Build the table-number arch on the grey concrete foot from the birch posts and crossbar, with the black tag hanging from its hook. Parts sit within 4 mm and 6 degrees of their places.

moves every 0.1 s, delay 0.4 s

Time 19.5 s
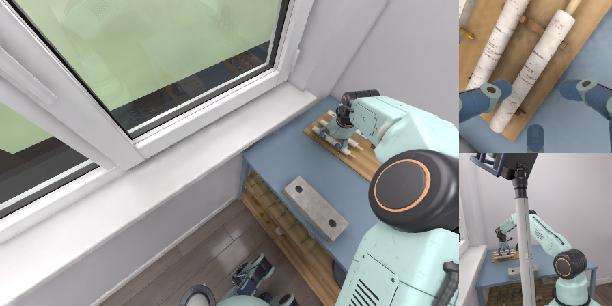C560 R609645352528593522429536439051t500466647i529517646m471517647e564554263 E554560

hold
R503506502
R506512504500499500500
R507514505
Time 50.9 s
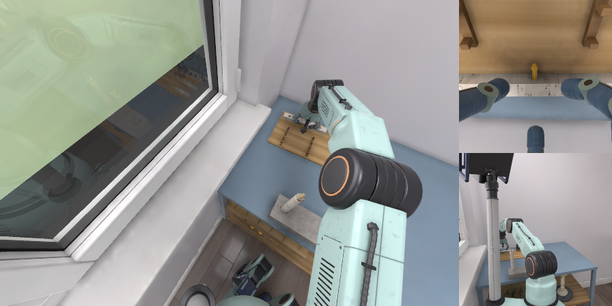C560 R587646377520591536447479582055t500464647i531518646m469518646e555567273 E554560

R504516506500500500500
R503513506
R502509503
R501503501500500500500
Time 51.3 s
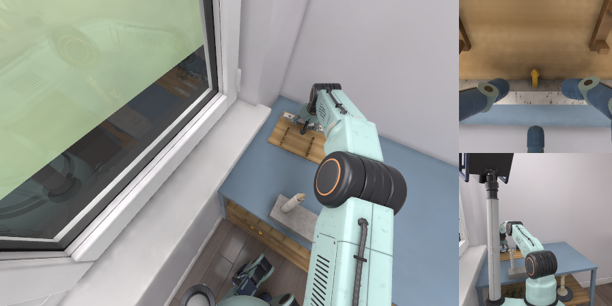C560 R588652380520591536446479582055t500464647i531518646m469518646e555577276 E554560

hold
Rt500505500i495497500m505497500
Rt500511500i490494500m510494500
Rt500511500m510494500
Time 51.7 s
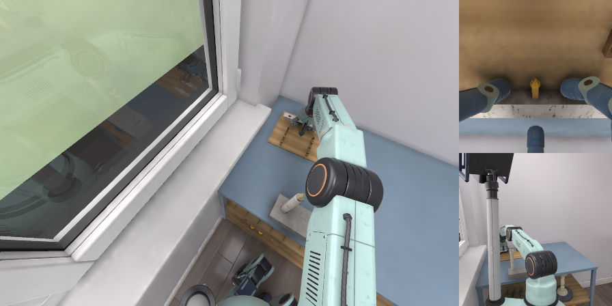C560 R589656382520591536446480582055t500465646i531518646m469518646e555583277 E554560

Rt500511500i490494500m510494500
Rt500501500i498499499m502499499
Rt500505498i493496497m508495497
Rt500506498i492496497m509495497
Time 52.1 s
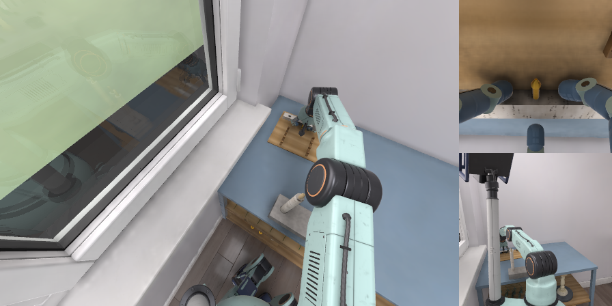C560 R589657382520591535446480582040t500472646i525514646m475514646e555583277 E554560

R500495500t500505499i494497499m508496498
R500489500i494499499m508495497
R500485501
R500485500
